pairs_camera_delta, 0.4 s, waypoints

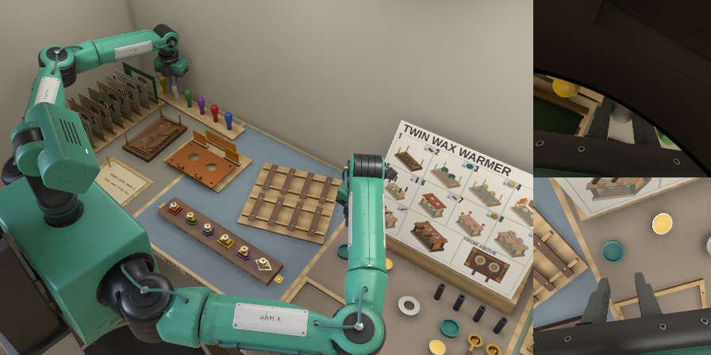R 227 125 1277, 1 68 73, 71 51 -49, 32. L -334 -328 1821, 2 68 73, 94 24 -26, 25. Base. Camera 1166, -1 -68 -73

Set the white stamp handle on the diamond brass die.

R: position x=+0 y=+0 z=+0 | L: position x=+9 y=-21 z=-57 rotation rx=-0.1 ry=-4.1 rz=-4.4 grip=-11 | base forward=+0 left=+0 turn_left=+0.0
